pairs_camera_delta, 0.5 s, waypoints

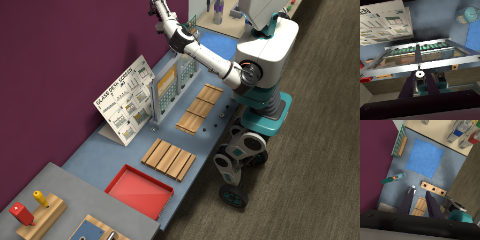R 186 -627 1806, 1 64 77, 97 19 -17, 39. L -21 -366 1629, 31 73 61, 49 -67 56, 29. Base. Camera 2108, -1 -64 -77

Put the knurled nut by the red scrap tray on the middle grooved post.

R: position x=+0 y=+0 z=+0 | L: position x=+0 y=+7 z=+4 grip=-10 | base forward=+0 left=+0 turn_left=+0.0
